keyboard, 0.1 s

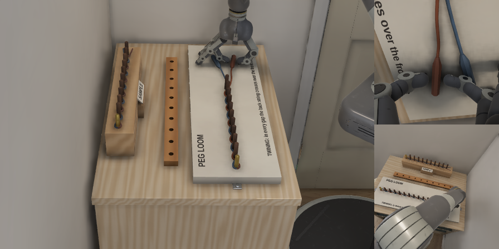R 186 1029 1658, -1 100 0, -99 -1 15, 26, tips 0 -27 158, 30 116 164, 0 23 160, -30 114 166. Base. Camera 1862, 2 62 78, 100 -2 0

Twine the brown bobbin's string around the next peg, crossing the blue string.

> a3 r6 z4 index 0 3 -1 ring 0 2 0
